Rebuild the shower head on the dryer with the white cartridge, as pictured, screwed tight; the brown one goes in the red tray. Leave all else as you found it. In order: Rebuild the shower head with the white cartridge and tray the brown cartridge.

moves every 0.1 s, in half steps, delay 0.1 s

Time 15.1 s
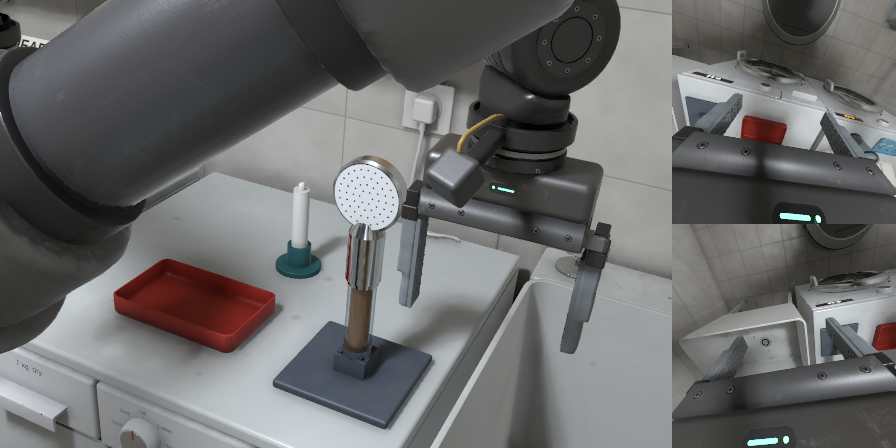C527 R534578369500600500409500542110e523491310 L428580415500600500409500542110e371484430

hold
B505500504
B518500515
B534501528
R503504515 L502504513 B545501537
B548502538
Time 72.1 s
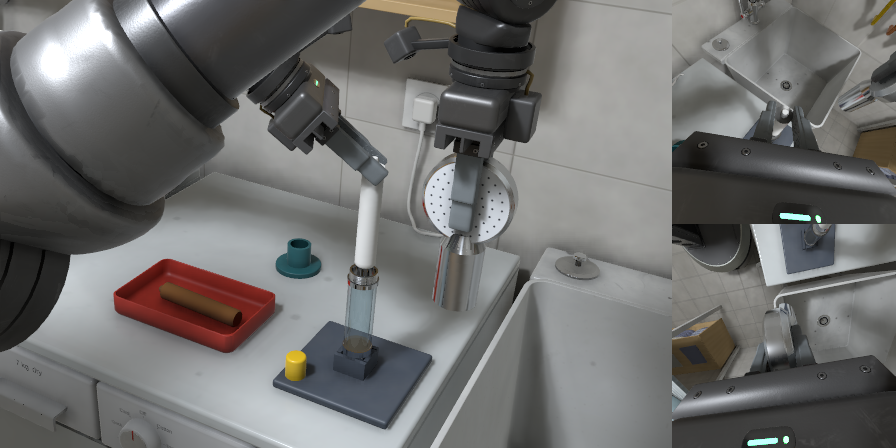C527 R536575407500600500541500591024e527488346 L519581443576564498497500400023e410530470

L500542500
L499558501
L497572500
L499578501
L500576500e507546499
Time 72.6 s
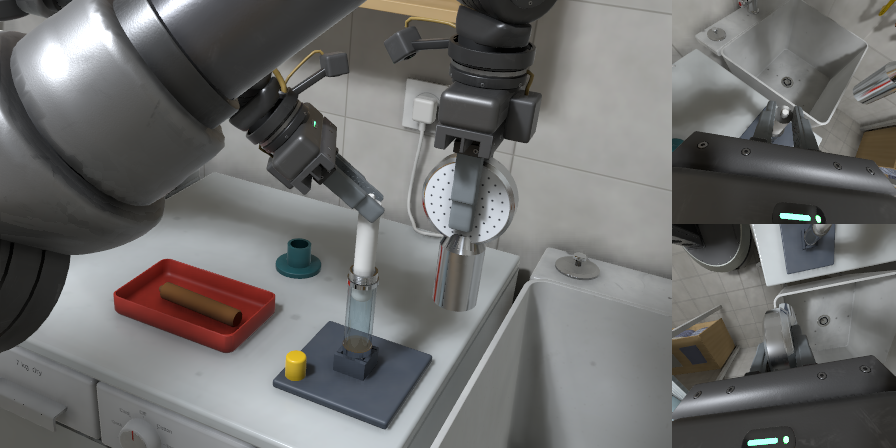C527 R536575407500600500541500591024e527488346 L519594443576564498497500400023e410539471

L500560500
L499544499
L499526499
L499514499
hold
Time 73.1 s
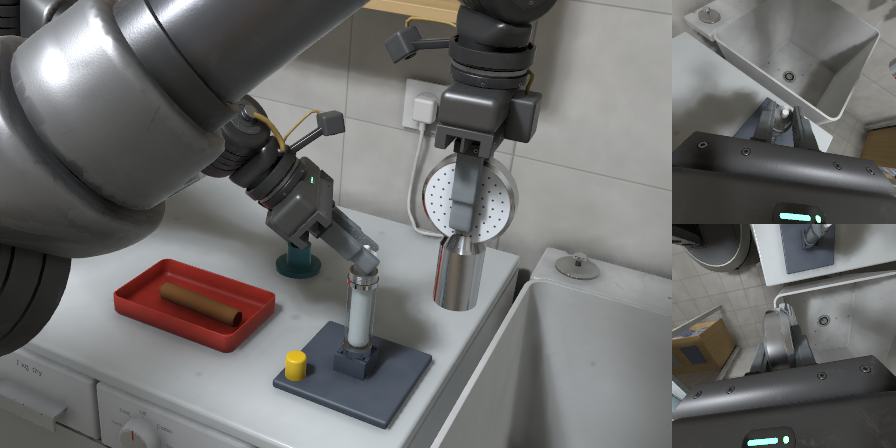C527 R536575407500600500541500591024e527488346 L519608443576564498497500400023e411548471

hold
L499500499500500500522
hold
hold
hold
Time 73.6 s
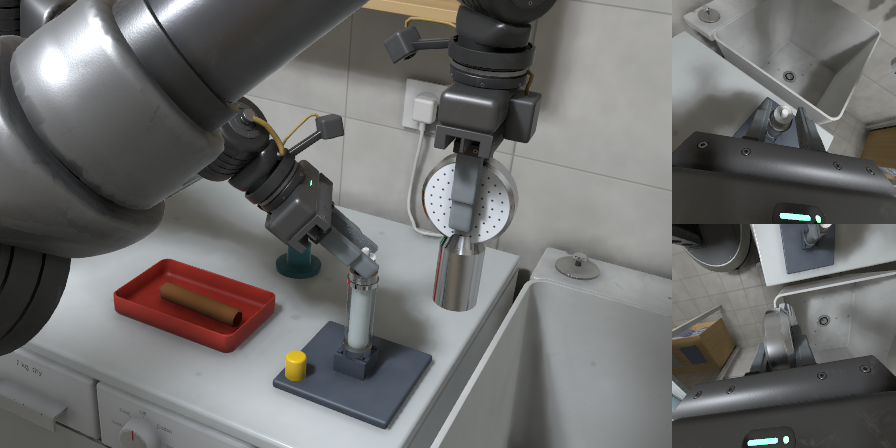C527 R536575407500600500541500591024e527488346 L519608443577564498497500400042e411548471

hold
hold
L487500498
L469502495500500500505
L443504489
L422506484
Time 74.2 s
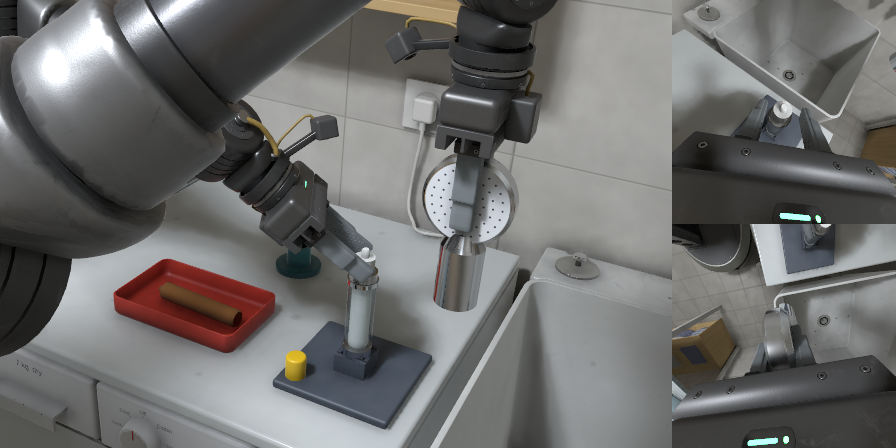C527 R536576407500600500541500591024e527488346 L517609442577564498497500400045e409548472

L417518482
L427536484
L453560489
L476576494
L492582497
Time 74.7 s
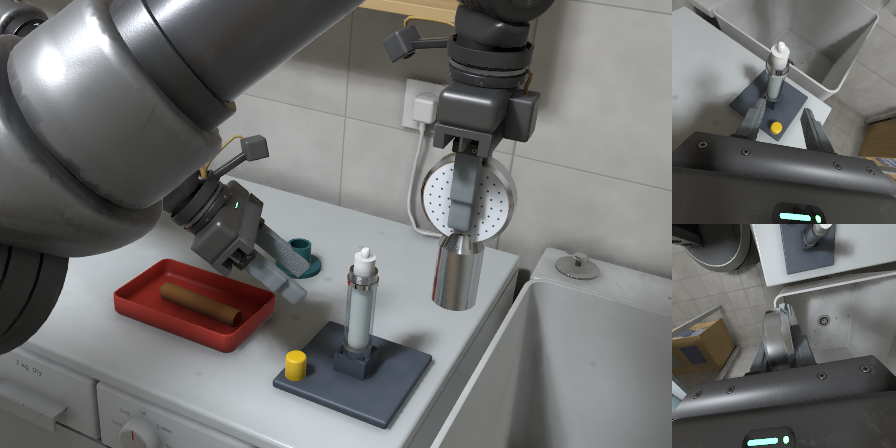C527 R536575407500600500541500591024e527488346 L499616438577564498498500400050e400553480

L496578498
L497556500e501538492
L499534501e500522494
L500516500e500510497
Le501502499
